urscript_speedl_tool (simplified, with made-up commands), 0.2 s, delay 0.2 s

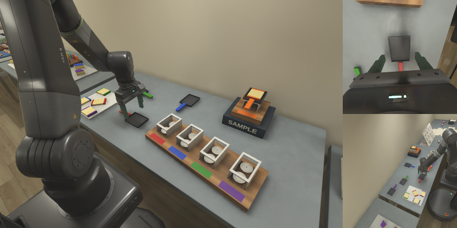R -193 450 601, 1 100 -1, -58 0 -82, 84. Base. Camera 512, -3 62 78, 100 5 0

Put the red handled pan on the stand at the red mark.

speedl(in_tool([0.000, 0.000, 0.011, 0.00, 0.00, 0.00]), a=5)
rq_move(61)
set_base([0.000, 0.000, 0.00])
